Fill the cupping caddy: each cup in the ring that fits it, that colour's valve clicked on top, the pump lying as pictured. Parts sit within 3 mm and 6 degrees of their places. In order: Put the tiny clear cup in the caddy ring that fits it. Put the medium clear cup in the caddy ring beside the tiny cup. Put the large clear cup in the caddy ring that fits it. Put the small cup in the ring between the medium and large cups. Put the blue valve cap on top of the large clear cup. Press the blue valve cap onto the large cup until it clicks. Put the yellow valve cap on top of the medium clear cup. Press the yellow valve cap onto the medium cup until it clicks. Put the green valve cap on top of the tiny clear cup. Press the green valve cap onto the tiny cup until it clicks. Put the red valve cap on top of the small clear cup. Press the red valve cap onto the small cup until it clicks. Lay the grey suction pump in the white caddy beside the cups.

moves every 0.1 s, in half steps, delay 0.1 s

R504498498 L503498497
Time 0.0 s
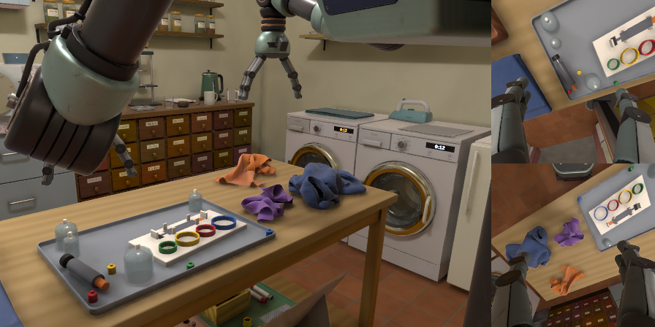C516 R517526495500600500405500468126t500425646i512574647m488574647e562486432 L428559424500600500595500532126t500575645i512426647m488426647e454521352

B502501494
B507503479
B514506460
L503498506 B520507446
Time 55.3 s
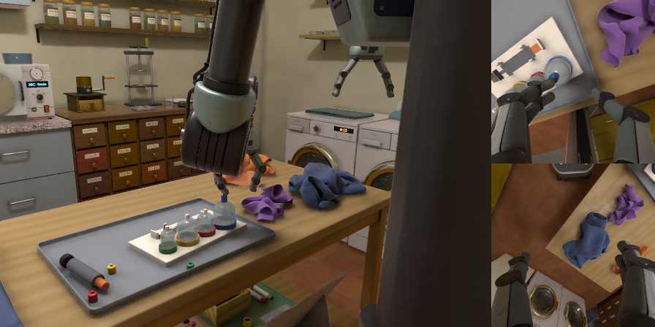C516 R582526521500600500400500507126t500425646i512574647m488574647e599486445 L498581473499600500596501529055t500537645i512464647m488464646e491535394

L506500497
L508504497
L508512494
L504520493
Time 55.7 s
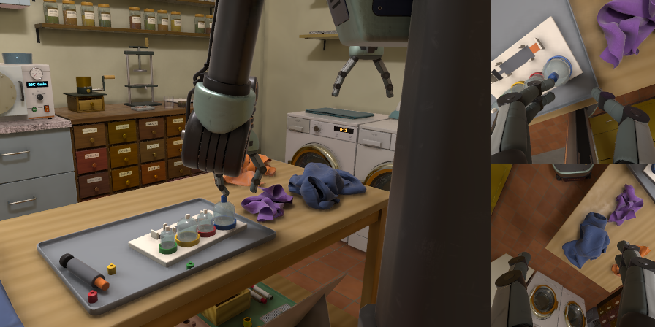C516 R582526521500600500400500507126t500425646i512574647m488574647e599486445 L499582473499600500596501529055t500537645i512464647m488464646e492536394

L502530491
L501538490
L501538490
Li500500504
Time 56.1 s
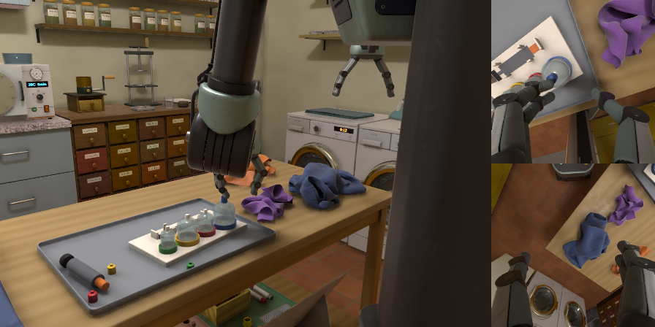C516 R582525520500600500400500507126t500425646i512574647m488574647e599486445 L499583472497600502596503529055t500537645i512464643m488464646e493536393

Li500499505
L505532491495500490500i500499506
L504528493i500498507
L504508496
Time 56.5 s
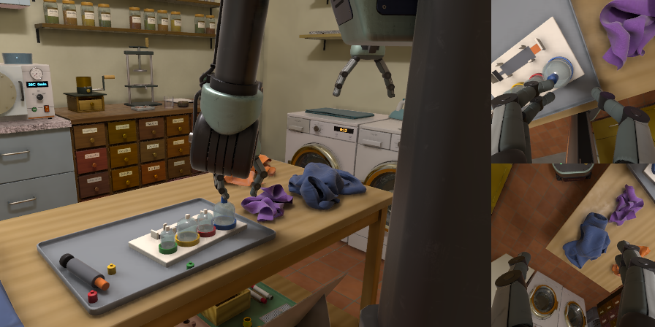C516 R583526520500600500400500507126t500425646i512574647m488574647e599486445 L499584472495600502596504529055t500537645i512464642m488464646e494536393

L501486499i500499507
L500478500i500499505
L499474499
L500478494i500501498
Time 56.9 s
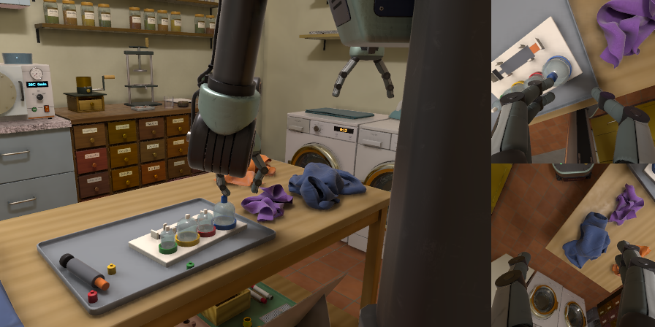C516 R582526522500600500400500507126t500425646i512574647m488574647e599486445 L499581473498600500596502529056t500537645i512462650m488464646e492536395

L503486494
Li500501497
hold
L501498499
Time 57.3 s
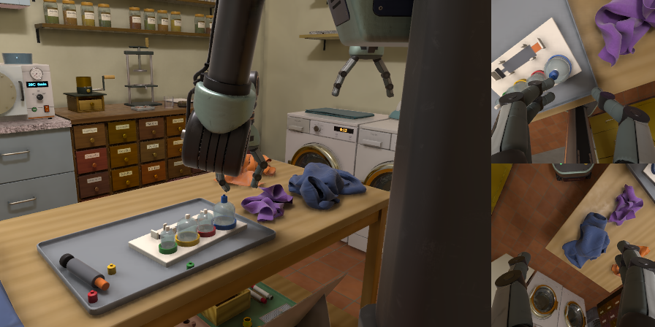C516 R582526521500600500400500507126t500425646i512574647m488574647e599486445 L499578472499600500596501529055t500537645i512464647m488464646e491536395

L501498499
hold
hold
B499500501
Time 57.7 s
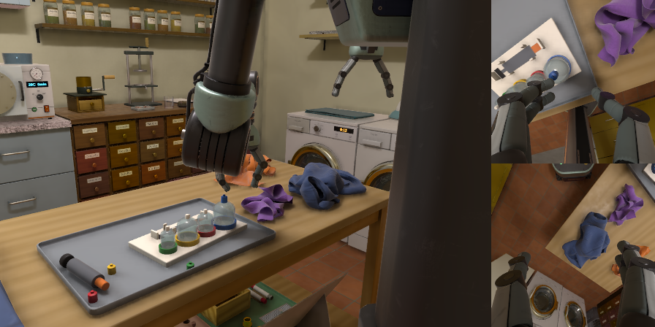C516 R582526521500600500400500507126t500425646i512574647m488574647e599486445 L499578473500600500596500529055t500537645i512464647m488464646e491536395

B493503510
B482509527
B469514545
B460518558
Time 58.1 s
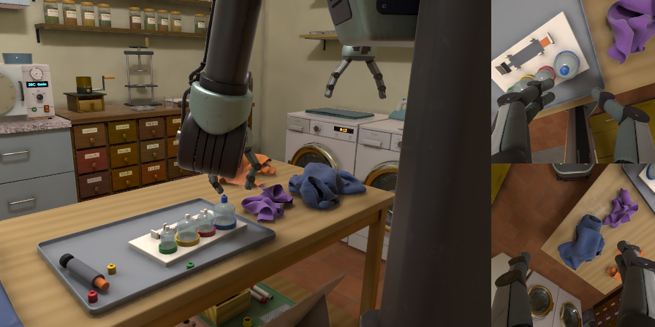C516 R569527517499600499400499501126t500425646i512574647m488574647e590487441 L490579463499600499593501536055t500537645i512464647m488464646e486536383

B457519563
B459518560
B467514548
B480509530
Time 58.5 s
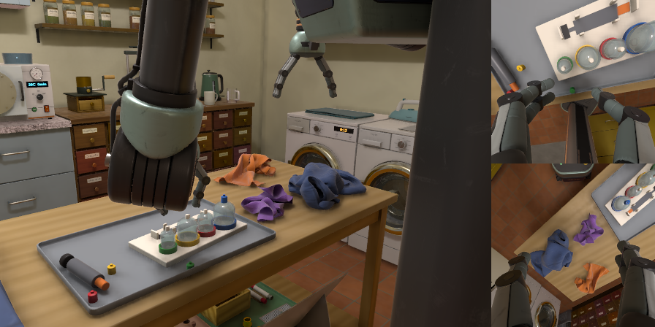C516 R535525498501600500401501485126t500425646i512574647m488574647e572487431 L465578433500600500587500549055t500537645i512464647m488464646e477536360

hold
hold
hold
hold
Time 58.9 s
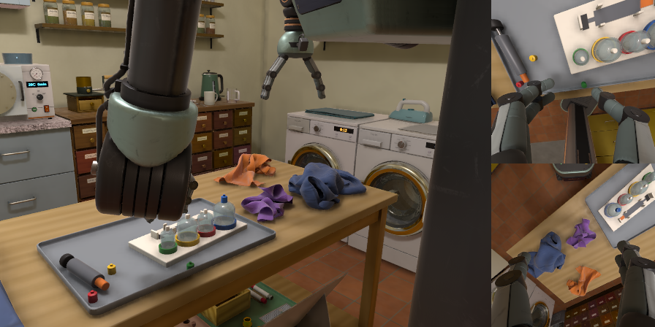C516 R532527497500600499402500482126t500425646i512574647m488574647e567486427 L463579429500600500585501552055t500537645i512464647m488464646e475536352

hold
hold
hold
hold
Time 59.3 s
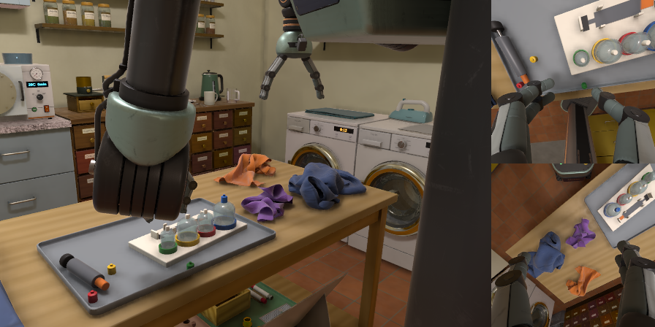C516 R530525495500600500402500482126t500425646i512574647m488574647e566487427 L462578428500600500585500552055t500537645i512464647m488464646e474536351

hold
hold
L501498499t500498500i500503500m500502500
L491500492500506500500t500489500i500511500m500511500
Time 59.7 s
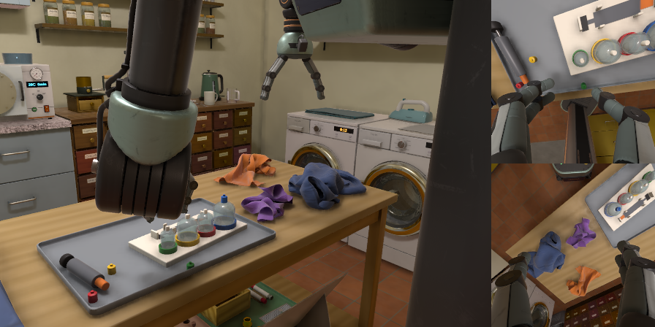C516 R531526496500600500402500482126t500425646i512574647m488574647e566486427 L463578429500600500585500552055t500537645i512464647m488464646e475536351

L481504488500514500500t500488500i500512500m500512500
L474510487500524500500t500494500i500504499m500504500
L473512489500534500500t500488497i500510497m500509498
L470512489500540500500t500497500i500504500m500504500
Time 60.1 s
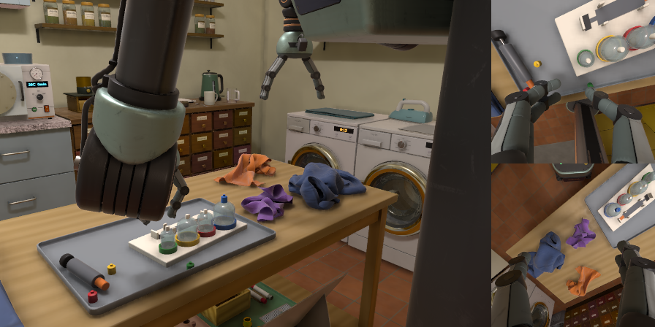C516 R531526496500600500402500482126t500425646i512574647m488574647e566486427 L458580427500600500591500541036t500527645i512473647m488473646e471535349

L471510487500540500500t500489497i500510498m500509498
L471510487500538500500t500502501i500499501m500499501
L471512487500540500500i500499501m500499501
L473514489500540500500
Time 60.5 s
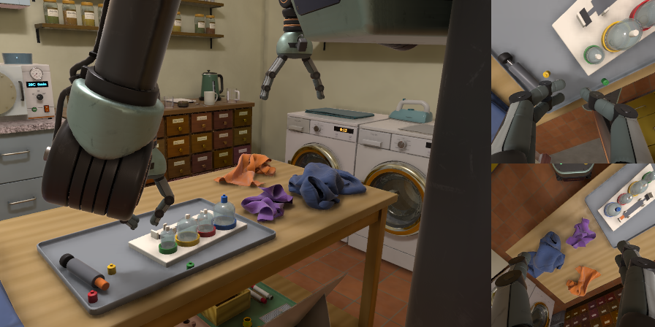C516 R531526496500600500402500482126t500425646i512574647m488574647e566486427 L451583424500600499599500510026t500521645i512479646m488478646e463532346

L474514487500540500500
L473514489501538501500
L473516489501540501500
L475518488500540500500
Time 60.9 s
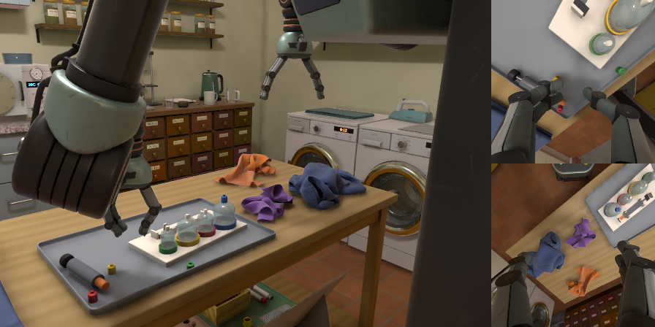C516 R531526496500600500402500482126t500425646i512574647m488574647e566486427 L445587422499600500598501482029t500523645i512478647m488477647e458531344

L475520488500540500500
L477520490500538500500
L480522490500538500500
L484526491500530500500
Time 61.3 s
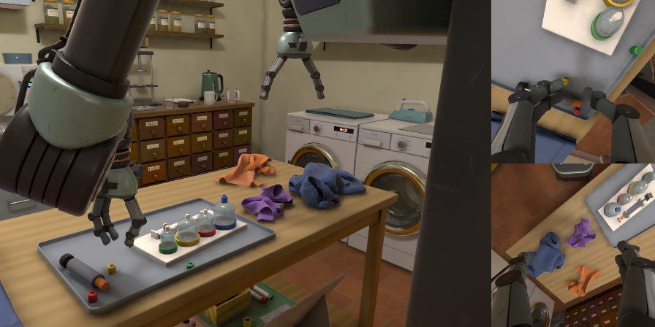C516 R531526496500600500402500482126t500425646i512574647m488574647e566486427 L440591421500600500591500459029t500523645i512478647m488477647e456529343

L485532492500518500500
L491524495
L497512497501502501500
hold
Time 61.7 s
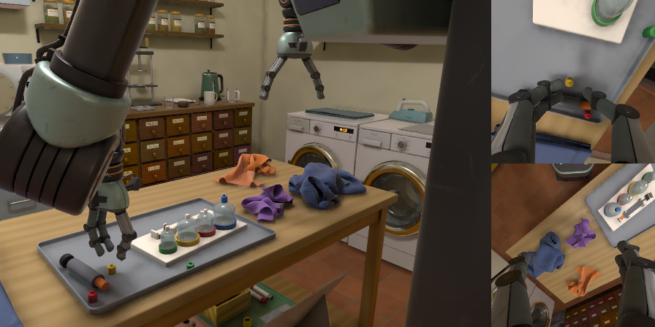C516 R531526496500600500402500482126t500425646i512574647m488574647e566486427 L437597420500600500585500448029t500523645i512478647m488477647e455529342

hold
hold
L501500499500500500500t500494500i500507500m500507500
L500506500500502500500t500489500i500511500m500512500
L499516501500506500500t500499500i500502500m500502500
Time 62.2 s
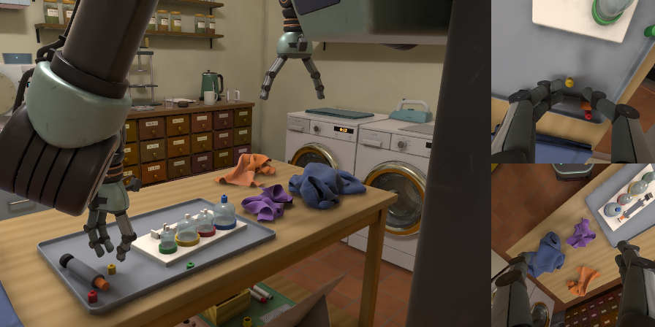C516 R531526496500600500402500482126t500425646i512574647m488574647e566486427 L437597420500600500585500448027t500523645i512479647m488478647e455529342

L497530500500510500500t500495498i500505498m500504498
L499534499500510500500t500496501i500504500m500504500
L501530499500506500500t500497500i500504500m500504500
L501518499t500496499i500504499m500504499
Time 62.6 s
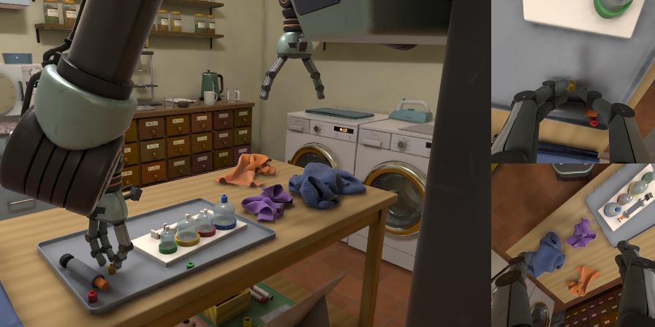C516 R531526496500600500402500482126t500425646i512574647m488574647e566486427 L437603420500600500582500443013t500515645i512486646m488485646e457530344

L501508499t500499500i500501500m500499500
L501502499t500497499i500502499m500502499
Lt500494498i500504499m500504499
Lt500492497i500506498m500507498
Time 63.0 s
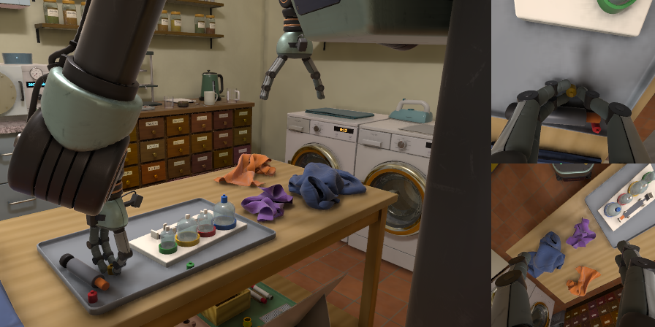C516 R531526496500600500402500482126t500425646i512574647m488574647e566486427 L436606420500600500582500443008t500513645i512488646m488487646e458530345

Lm500506498
hold
hold
L503492497
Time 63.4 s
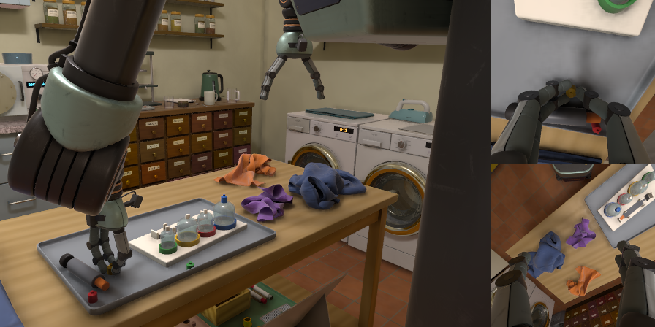C516 R531526496500600500402500482126t500425646i512574647m488574647e566486427 L436606420500600500582500443006t500512644i512490646m488488646e458530345

L504480498
L507458504
L516432512
L528418523
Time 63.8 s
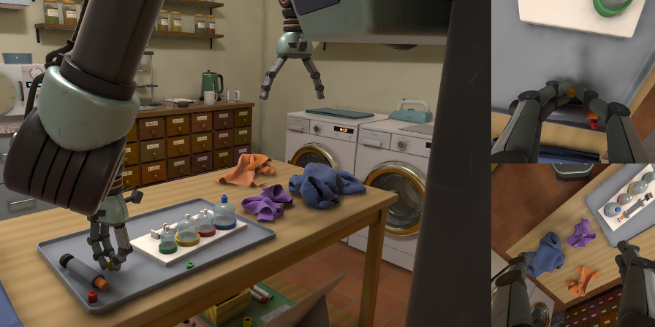C516 R531526496500600500402500482126t500425646i512574647m488574647e566486427 L437602420500600500582500443006t500512644i512490646m488488646e457530344

L547420537
L563428552
L575448560
L582460567
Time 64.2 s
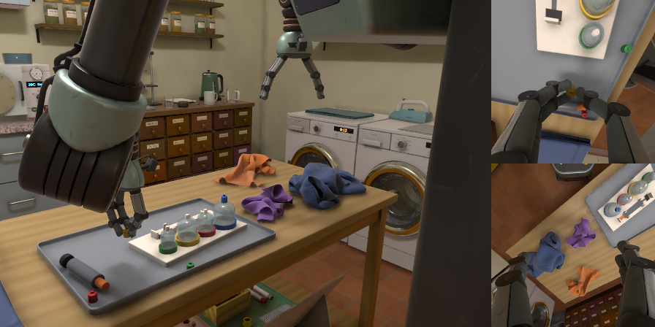C516 R531526496500600500402500482126t500425646i512574647m488574647e566486427 L445587427500600500582500443006t500512644i512490646m488488646e460531349

L584474568
L581484566
L575492560
L559500545
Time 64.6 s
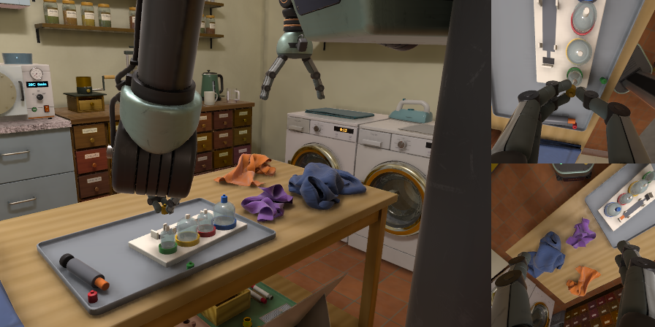C516 R531526496500600500402500482126t500425646i512574647m488574647e566486427 L464581443500600500582500443006t500512644i512490646m488488646e480533367

L541512532
L522518517
L507514504
hold
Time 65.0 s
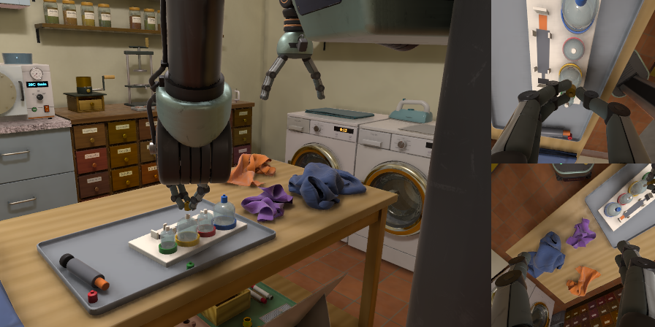C516 R531526496500600500402500482126t500425646i512574647m488574647e566486427 L471583449500600499582500443006t500512644i512490646m488488646e486532371

hold
L501498499
hold
hold
hold
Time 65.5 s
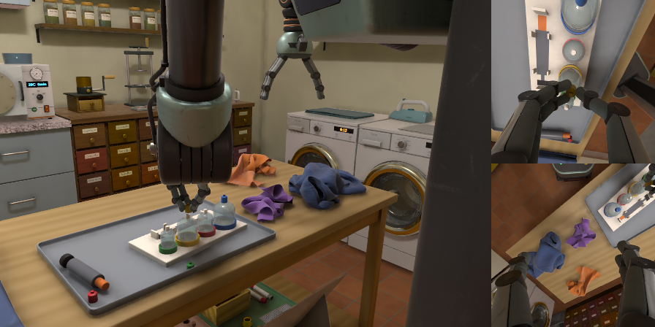C516 R531526496500600500402500482126t500425646i512574647m488574647e566486427 L471584449500600500582500443006t500512644i512490646m488488646e486532371

L501500499
L499502499
L497506497
L497508497
L500508497
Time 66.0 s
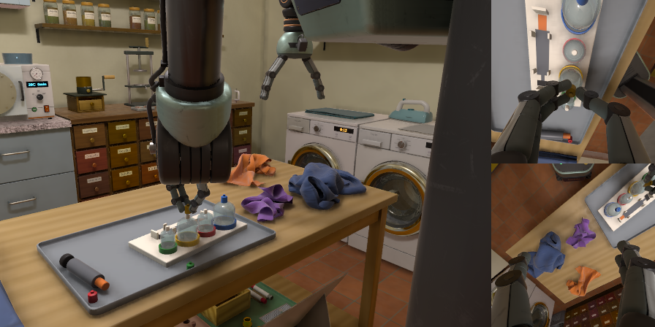C516 R531526496500600500402500482126t500425646i512574647m488574647e566486427 L471585449500600500582500443006t500512644i512490646m488488646e485532371

L503508497
L503508497
L503508497
L501506499
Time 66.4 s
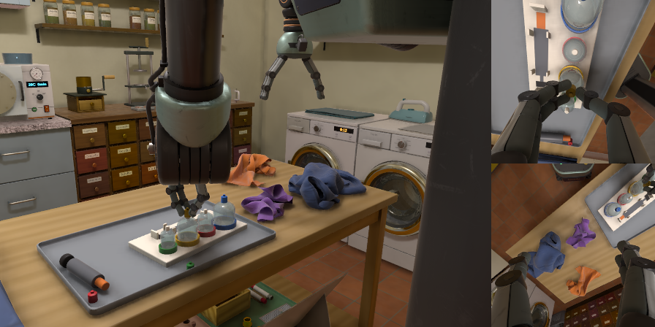C516 R531526496500600500402500482126t500425646i512574647m488574647e566486427 L471587449500600500582500443006t500512644i512490646m488488646e485533371

L501504499
hold
hold
L503498497t500495498i500504499m500504499
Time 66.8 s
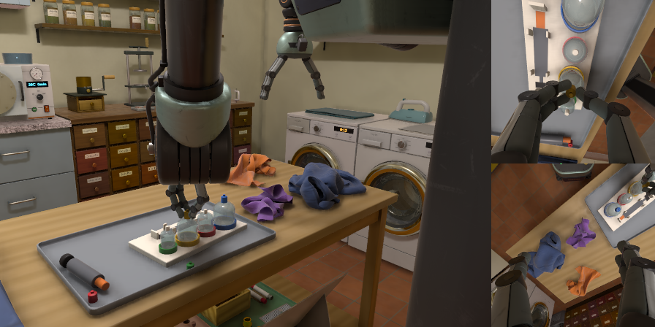C516 R531526496500600500402500482126t500425646i512574647m488574647e566486427 L471588449500600500582500443005t500512644i512490646m488488646e485533371

Lt500498499i500502499m500502499
Lt500501500i500499500m500499500
L501498499t500502500i500498500m500498500
Lt500503500i500497500m500497500
L501496499t500504500i500496500m500496500
L501490499t500511500i500488500m500489500
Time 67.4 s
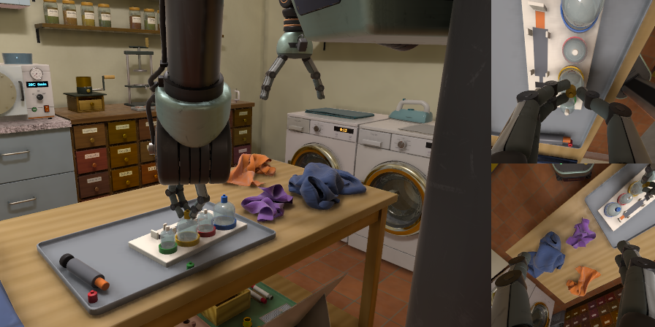C516 R531526496500600500402500482126t500425646i512574647m488574647e566486427 L471588449500600500582500443010t500514645i512488646m488486646e485533371

L503484497t500519501i500481501m500482501
L509476487t500519501i500480501m500482501
L516472477m500487500
L522478466
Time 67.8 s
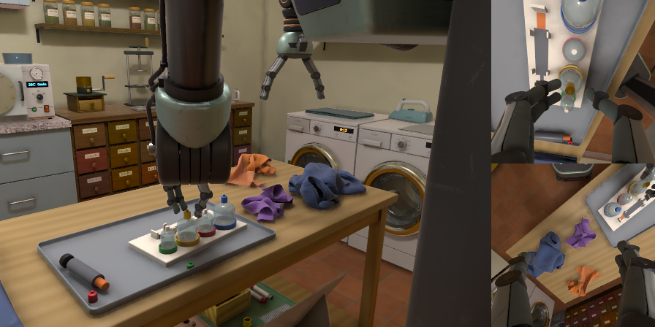C516 R531526496500600500402500482126t500425646i512574647m488574647e566486427 L472585448500600500582500443047t500533646i512469647m488469647e487533369

L525488463t500503500
L517496472
hold
L501498499
